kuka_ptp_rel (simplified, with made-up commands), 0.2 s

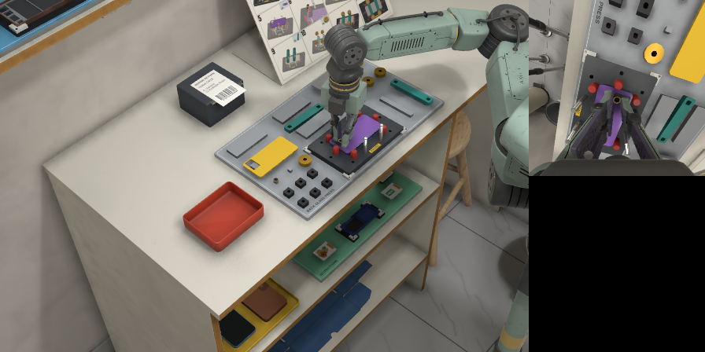R joints 56 100 -75 119 106 -98 -42, 629 33 906, 0 0 -100, 96 30 0, 11. Torso joints 604. Base. Camera -127 984 2080, 50 -46 -73, -72 -69 -5

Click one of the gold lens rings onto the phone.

PTP_REL {A1 -0.05, A2 -0.20, A3 -0.28, A4 0.09, A5 -0.30, A6 0.15, A7 0.05}
GRIP(8.6)
